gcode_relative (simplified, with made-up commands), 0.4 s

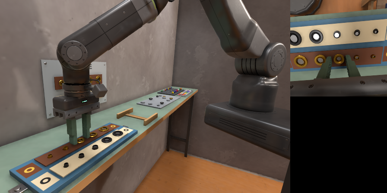R 209 604 33, 0 0 -100, -53 85 0, 33. Base. Camera -217 654 244, 83 -51 -22, -51 -86 5

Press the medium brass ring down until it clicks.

G91 G1 X-0.2 Y0.5 Z2.6
